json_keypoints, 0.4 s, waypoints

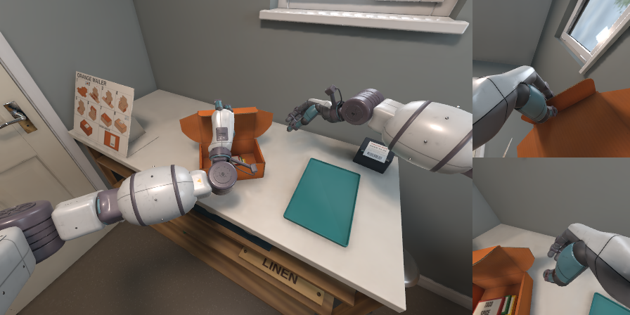R 838 -244 1056, 16 67 -72, 97 -23 0, 34, tips 21 31 153, 30 85 155, 6 85 154. L 806 15 1123, 98 6 -19, -19 -1 -98, 5, tips 21 -45 153, 30 -70 155, 5 -70 154. Base. Head -2 42. Camera 192 -3 1465, 75 -3 -67, -4 -100 0
{"right": {"points": [818.4, -325.2, 1143.1, 811.5, -238.1, 1056.5, 864.0, -250.8, 1056.4], "thumb": [21.2, 30.7, 153.1], "index": [29.7, 85.1, 154.7], "middle": [5.7, 85.3, 154.5]}, "left": {"points": [688.1, 7.9, 1146.3, 803.4, 14.5, 1111.3, 808.1, 14.7, 1135.6], "thumb": [20.9, -44.8, 152.9], "index": [30.2, -69.8, 155.2], "middle": [5.3, -70.0, 153.9]}, "base": [0.0, 0.0, 0.000], "head": [-0.042, 0.729]}

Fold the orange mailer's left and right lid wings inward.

{"right": {"points": [818.2, -325.0, 1143.2, 811.1, -237.9, 1056.6, 864.1, -250.7, 1056.5], "thumb": [21.3, 30.4, 153.2], "index": [30.2, 85.0, 154.7], "middle": [5.7, 86.0, 154.3]}, "left": {"points": [682.0, 4.7, 1214.5, 773.8, 10.8, 1132.5, 800.5, 11.7, 1181.5], "thumb": [20.9, -30.0, 153.0], "index": [30.0, -87.7, 154.2], "middle": [6.3, -85.1, 153.8]}, "base": [-0.1, -0.1, 0.000]}
